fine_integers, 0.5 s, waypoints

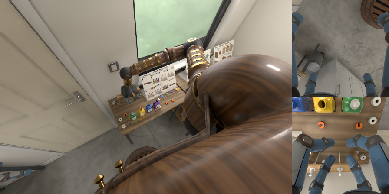R 554 -202 1025, -1 3 -100, 76 65 1, 44, tips 0 -32 179, 32 0 179, 0 32 179, -32 0 179. L 366 515 1193, 0 0 -100, 0 -100 0, 195, tips 0 110 179, 110 0 179, 0 -110 179, -110 0 179. Base. Head -35 55. Camera 94 -40 1732, 47 -33 -82, -57 -82 0
55350,-20194,102516,-12992,-28366,-311,4381,0,-3159,17905,3159,6,17892,31,3182,17906,-3158,-3,17857,36594,51507,119348,31395,6,-16,19540,0,10976,17883,10984,0,17878,-2,-10983,17879,-10982,0,17879,0,0,0,-6075,9630

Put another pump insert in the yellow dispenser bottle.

70011,-27299,100214,-13059,-28554,-53,4428,0,-3175,17905,3177,6,17924,31,3248,17938,-3189,-3,17934,36590,51520,119353,31398,13,-11,19540,0,10976,17883,10984,0,17878,-2,-10983,17879,-10982,0,17879,8,-6,3,-6068,9632
